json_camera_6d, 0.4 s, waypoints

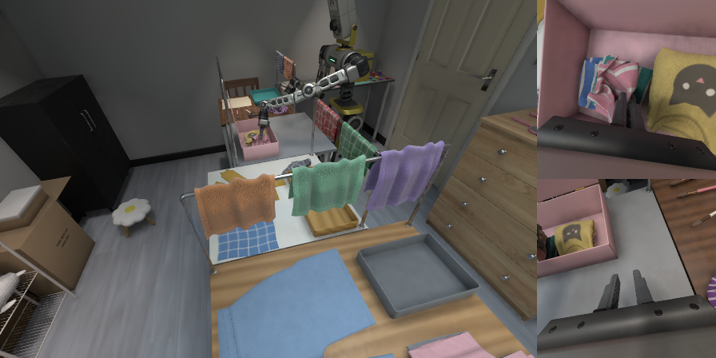R 70 -541 1677, -58 70 42, -20 -62 76, 24. L -52 -275 1494, -13 95 30, -17 -32 93, 3. Base. Camera 1583, -6 -77 -64
{"right": {"position": [0.070, -0.541, 1.677], "rotation": [-0.792, -0.359, -0.495, -0.198, -0.615, 0.763], "gripper": 0.024}, "left": {"position": [-0.052, -0.275, 1.494], "rotation": [-0.977, -0.073, -0.200, -0.168, -0.316, 0.934], "gripper": 0.003}, "base": [0.000, 0.000, 0.000]}

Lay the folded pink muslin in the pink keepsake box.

{"right": {"position": [0.070, -0.541, 1.677], "rotation": [-0.792, -0.359, -0.495, -0.198, -0.615, 0.763], "gripper": 0.024}, "left": {"position": [-0.052, -0.275, 1.498], "rotation": [-0.976, -0.075, -0.205, -0.170, -0.327, 0.929], "gripper": 0.003}, "base": [0.000, 0.000, 0.000]}
